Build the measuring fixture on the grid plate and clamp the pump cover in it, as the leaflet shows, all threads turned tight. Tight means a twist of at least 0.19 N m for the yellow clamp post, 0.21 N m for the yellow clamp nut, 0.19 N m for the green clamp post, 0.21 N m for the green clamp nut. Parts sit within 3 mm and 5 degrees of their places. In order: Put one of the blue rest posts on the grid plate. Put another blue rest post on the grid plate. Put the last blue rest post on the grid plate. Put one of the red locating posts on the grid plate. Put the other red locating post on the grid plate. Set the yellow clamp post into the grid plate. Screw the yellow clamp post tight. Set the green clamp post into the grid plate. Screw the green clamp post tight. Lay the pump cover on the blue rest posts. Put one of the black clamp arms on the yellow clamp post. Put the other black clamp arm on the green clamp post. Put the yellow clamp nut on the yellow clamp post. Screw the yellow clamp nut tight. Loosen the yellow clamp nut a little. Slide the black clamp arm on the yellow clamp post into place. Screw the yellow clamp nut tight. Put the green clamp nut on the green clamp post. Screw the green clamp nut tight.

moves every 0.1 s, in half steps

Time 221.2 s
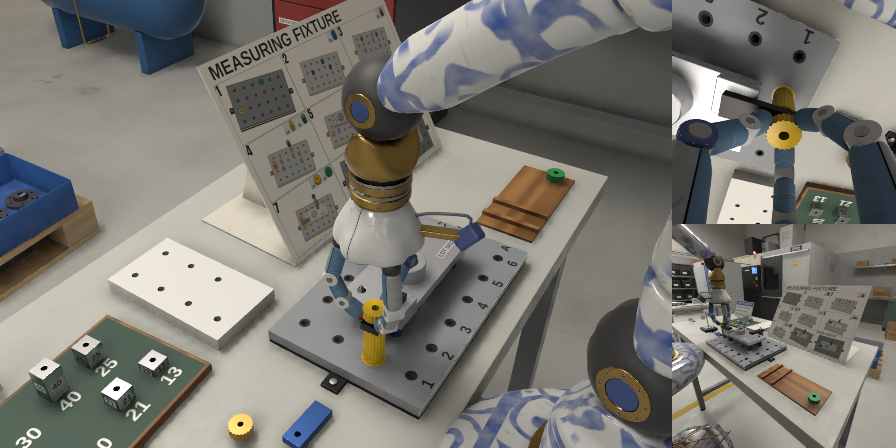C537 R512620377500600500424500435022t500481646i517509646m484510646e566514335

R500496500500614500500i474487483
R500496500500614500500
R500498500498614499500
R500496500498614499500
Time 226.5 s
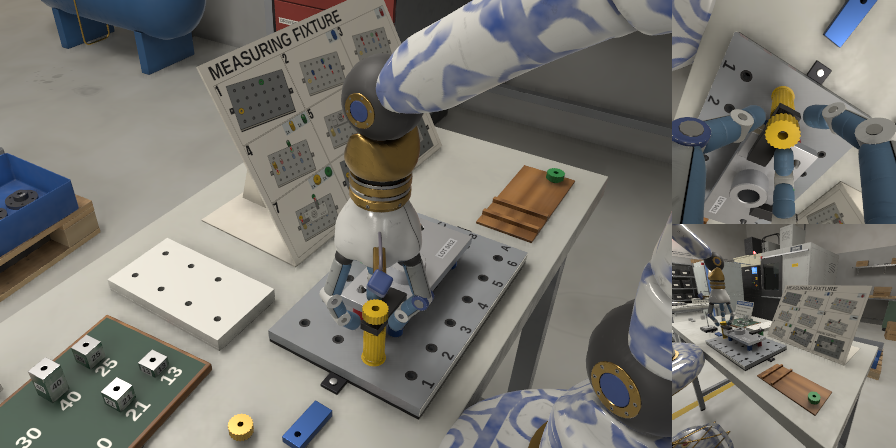C537 R512620376500600500410500544037t500474647i523513646m477513646e565514334

R500498500502390501500
R500500500502390501500
R500500500500390500500
R500500500500390500500
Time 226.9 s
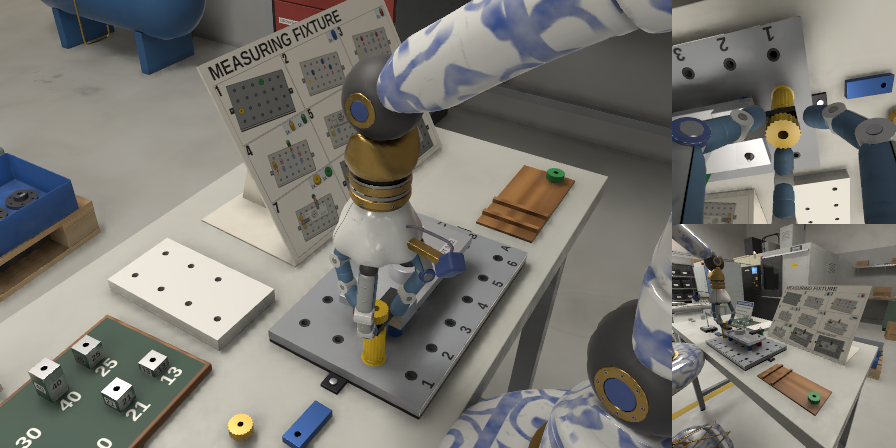C537 R512620376500600500406500466037t500474647i523513646m477513646e566514335

R500500500502390501500
R500500500501390503500
R500500500499390502500
R502500501500390500500
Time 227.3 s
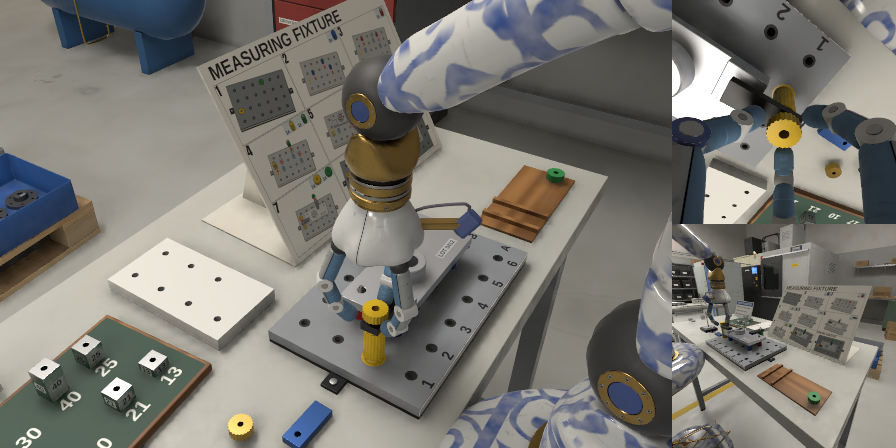C537 R512620376500600500460500408037t500474647i523513646m477513646e566514335

R502500501502390501500
R500500500502394501500
R500498500500414500500
R500498500500436500500
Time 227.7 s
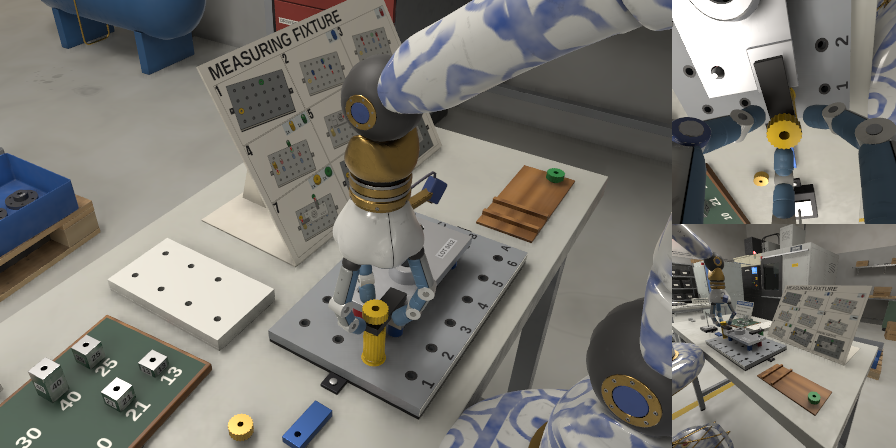C537 R512620377500600500532500405037t500474647i523513646m477513646e567514336

R500500500500466500500
R500500500500488500500
hold
hold
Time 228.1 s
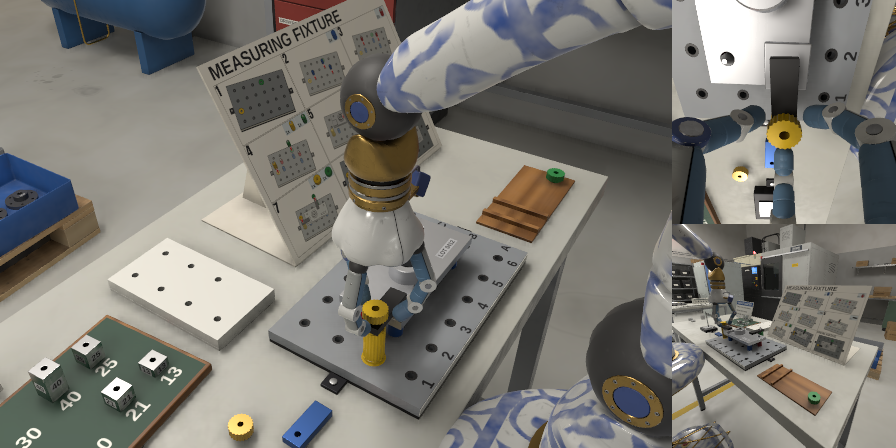C537 R512619377500600500547500412037t500474647i523513646m477513646e567514336

R500500500500504500500t500503500i498499500m502499500
R500500500500510500500t500506500i496498500m504498500
R500500500500520500500i496498500
R500500500500534500500t500506500i496498500m504498500
